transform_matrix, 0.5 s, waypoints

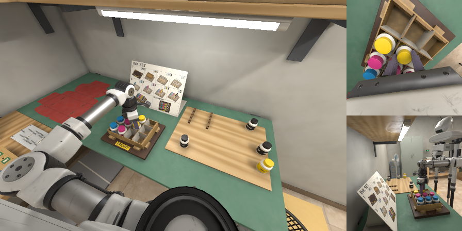R 630 324 99, 0 0 -100, -81 -58 0, 35. Base. Head 14 46. Camera 248 19 623, 68 17 -72, 24 -97 0
matrix: 0.580 -0.815 -0.005 0.630 -0.815 -0.580 -0.001 0.324 -0.002 0.005 -1.000 0.099; gripper: 0.035
base: 0.000 0.000 0.000
head: 0.240 0.799

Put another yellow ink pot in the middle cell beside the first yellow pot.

matrix: 0.580 -0.815 -0.012 0.629 -0.815 -0.580 0.001 0.325 -0.008 0.009 -1.000 0.098; gripper: 0.054
